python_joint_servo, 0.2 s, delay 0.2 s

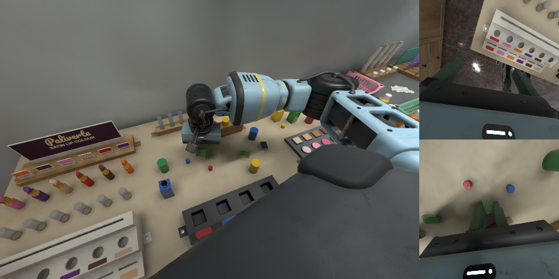R joints 105 43 -84 109 -102 89 -82, 483 -190 803, 1 1 -100, 54 84 1, 21. L joints 26 102 20 135 -71 93 -133, 335 370 978, 0 0 -100, 0 -100 0, 110. Torso joints 357. Base. Head -32 50. Camera 197 -41 1253, 54 -34 -77, -53 -85 0
right.servo_j([1.838, 0.757, -1.468, 1.908, -1.783, 1.547, -1.428])
right.gripper.move(0.021)
left.servo_j([0.461, 1.773, 0.344, 2.349, -1.239, 1.616, -2.313])
left.gripper.move(0.110)
torso.move(0.357)
base.move(0.000, 0.000, 0.000)
head.move(-0.559, 0.872)

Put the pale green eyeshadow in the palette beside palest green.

right.servo_j([1.899, 0.911, -1.431, 2.059, -1.698, 1.598, -1.303])
right.gripper.move(0.019)
left.servo_j([0.458, 1.773, 0.342, 2.350, -1.242, 1.613, -2.312])
torso.move(0.358)
